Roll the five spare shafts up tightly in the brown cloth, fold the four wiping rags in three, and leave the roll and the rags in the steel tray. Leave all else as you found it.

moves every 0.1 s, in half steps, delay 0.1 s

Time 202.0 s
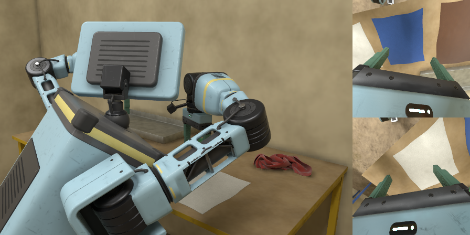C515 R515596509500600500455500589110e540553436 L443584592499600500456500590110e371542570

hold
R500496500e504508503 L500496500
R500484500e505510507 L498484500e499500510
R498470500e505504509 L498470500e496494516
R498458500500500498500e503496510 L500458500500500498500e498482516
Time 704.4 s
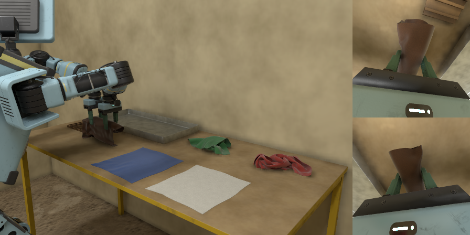C515 R418620653500600500435500424050e443544582 L395620671500600500565500576050e323542687

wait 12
R500498500
hold
hold
hold
hold
hold
hold
hold
hold
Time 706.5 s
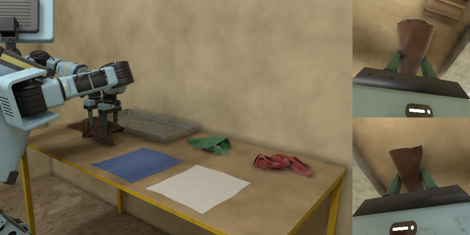C515 R418621653500600500435500424050e443544582 L395620671500600500565500576050e323543687

hold
hold
hold
hold
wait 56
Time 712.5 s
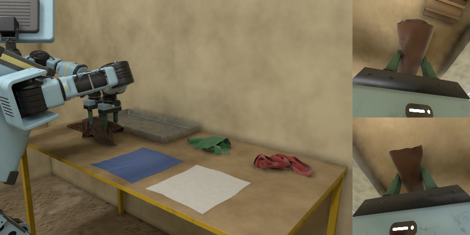C515 R418621653500600500435500424050e443544582 L395620671500600500565500576050e323543687

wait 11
R497502495 L496500497
R493506493 L493506493
R488514486 L488514486
R485522482 L483520481e498500502
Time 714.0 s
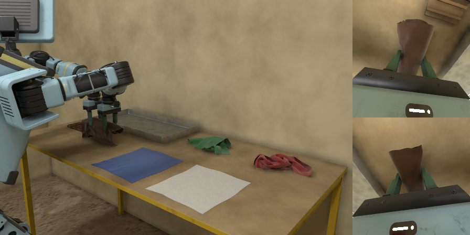C515 R417622652500600500435500424050e443545582 L394621670500600500565500576050e323543687

R481526477 L481524477e498502502
R479526477 L479524477e495504503
R479524477 L479526477e495504503
R479526477 L479526475
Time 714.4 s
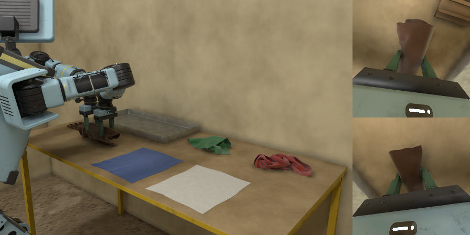C515 R413628647500600500435500424050e444546581 L390627666500600500565500576050e322544688

R479524477 L481524475
R479524477 L481524477
R481520479 L481522479
R483516481e500502500 L483516479
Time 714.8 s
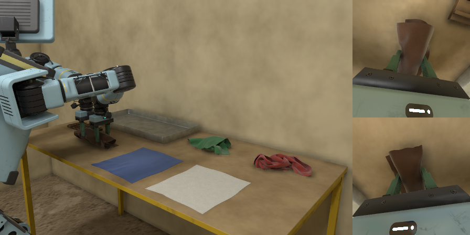C515 R409634642501600500435500424050e445549580 L386633661500600500565500576050e322545688

R484512484 L485512482
R486510484 L486510484
R486510484500500502500 L486510484
R486508484 L488508484
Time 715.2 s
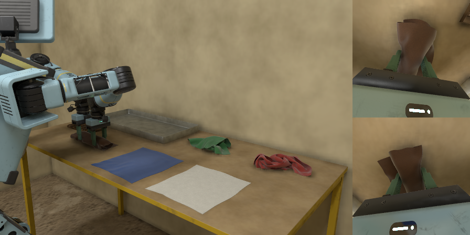C515 R405637638501600500435500424050e445549580 L383636657500600500565500576050e322547689

R488508486 L488506484
R488506486 L488506486
R488504488 L490504486
R488504488 L490504486
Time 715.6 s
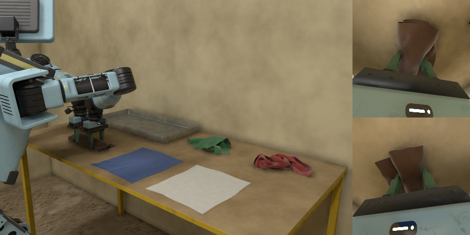C515 R403639635500600500435500424050e446551579 L380638654500600500565500576050e322547689

R490504488 L490502486
R489502490e498492502 L492502489
R493500493e498494502 L493500491
R495500495e500498500 L497500493
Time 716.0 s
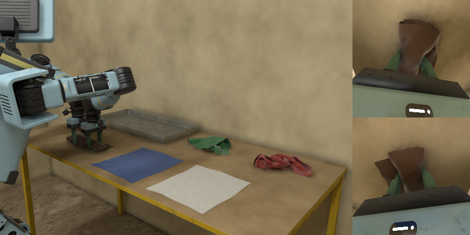C515 R401640633500600500435500424050e446550580 L378639652500600500565500576050e322548689

L499500496
hold
hold
hold
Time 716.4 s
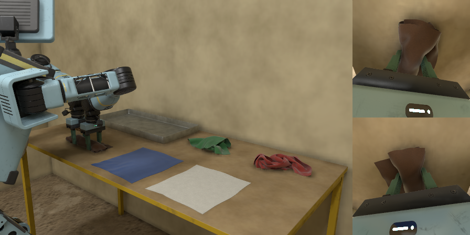C515 R401640632500600500435500424050e446550580 L378639651500600500565500576050e322548689

hold
hold
hold
hold
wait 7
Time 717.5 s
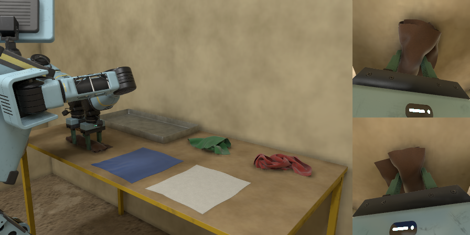C515 R401640632500600500435500424050e446550580 L378639651500600500565500576050e322548689

hold
hold
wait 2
L500498500500502500505
hold
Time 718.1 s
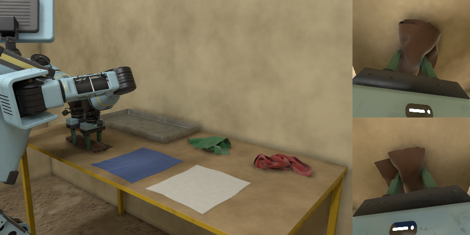C515 R401640632500600500435500424050e446550580 L378639651500600500565500576050e322548689

hold
hold
hold
hold
hold
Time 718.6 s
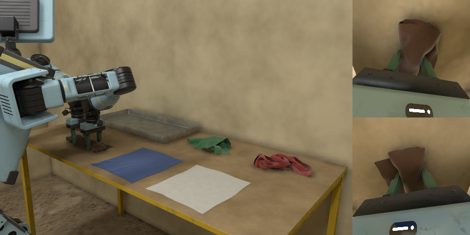C515 R401640632500600500435500424050e446550580 L378639651500600500566500576050e322548689

hold
hold
hold
R498500500500500500490 L500498498500500500490
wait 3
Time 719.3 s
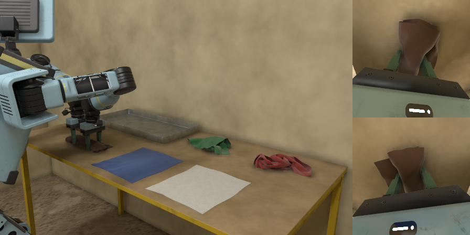C515 R400640632500600500434500424050e446550580 L378639651500600500565500576049e322547689

R500500502
hold
hold
hold
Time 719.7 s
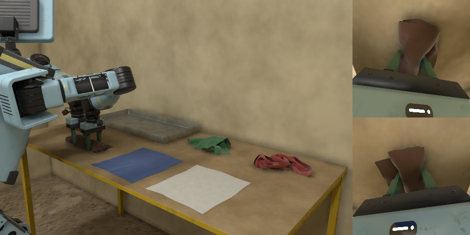C515 R401639633500600500435500424049e446550580 L378639651500600500565500576049e322547689

R498504500500500500510 L500506498498500500510
hold
R500504500500500500510 L500504500500500500507
R502498500 L500496502
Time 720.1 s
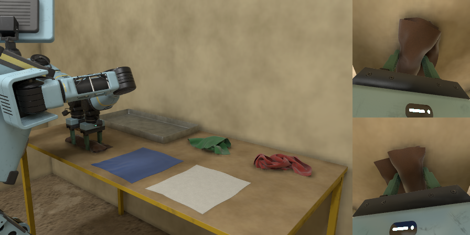C515 R400640633500600500435500424062e446550580 L378640651500600500566500576062e322548689

R502492498500500500503 L500492500e500488498
R500484498 L500486500
R500480500 L500480500500500500503
R500476500 L500476500
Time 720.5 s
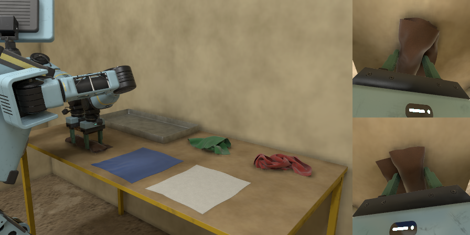C515 R400638632500600500435500424065e446549579 L378637651500600500566500576065e322546689

R500474500 L500474500
R500474500 L500474500
R500474500 L500474500
R502474502 L502474502
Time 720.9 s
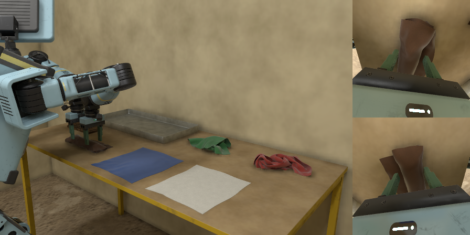C515 R400632632500600500435500424065e446546578 L378632651500600500566500576065e320543689

R505478505498500502485 L505478505498500502485
R512484512495500503500 L512484512495500505500
R520490517493500507468 L519490519493500507473
R527496522491500509500 L525496522489500508500e508508497
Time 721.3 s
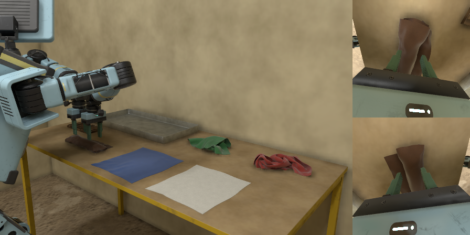C515 R402628634498600498435497424043e446544577 L380627653498600498565503576043e319542689

R531498525491500509477 L527500524489500508476
R527500524491500509500 L525502524491500509500
R521504519491500507490 L521504521493500507491
R514510512493500505500 L514510512495500505500
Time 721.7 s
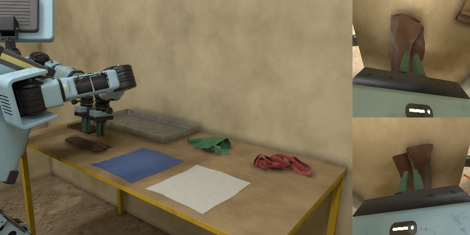C515 R408627639491599490435487425006e446548578 L385627658491599490565513575005e322545688

R507514507498500502495 L507512505498500502495
R502512500e497502506 L502512500
R500508500e497496504 L500506500
R498504500500500500500
